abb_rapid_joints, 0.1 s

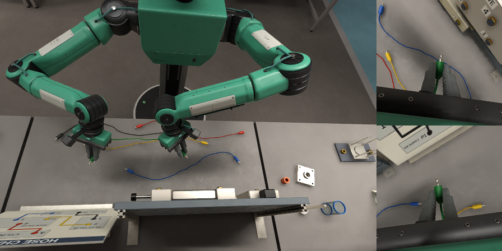R joints 63 54 -54 119 -124 102 -109, 587 -308 178, 41 -15 -90, -34 -94 0, 13. L joints 114 9 -110 98 -89 88 -51, 577 8 203, 32 31 -90, 69 -72 0, 13. Torso joints 588. Base. Camera 828 -72 939, -44 13 -89, 3 99 13
T_ROB_R: MoveAbsJ [63.5,54.0,-54.1,118.7,-123.5,102.1,-108.6], vmax, fine, tool0;
T_ROB_R: g_MoveTo 12.6;
T_ROB_L: MoveAbsJ [113.7,8.8,-110.4,98.4,-89.3,87.6,-50.6], vmax, fine, tool0;
T_ROB_L: g_MoveTo 12.6;
Set_torso [588.3];
Set_base [0.0,0.0,0.0];

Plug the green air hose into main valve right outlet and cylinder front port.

T_ROB_R: MoveAbsJ [65.6,47.0,-56.6,117.7,-124.8,103.8,-108.1], vmax, fine, tool0;
T_ROB_R: g_MoveTo 0.0;
T_ROB_L: MoveAbsJ [116.1,14.0,-109.1,102.7,-90.2,86.6,-58.6], vmax, fine, tool0;
T_ROB_L: g_MoveTo 0.2;
Set_base [0.0,0.1,0.0];
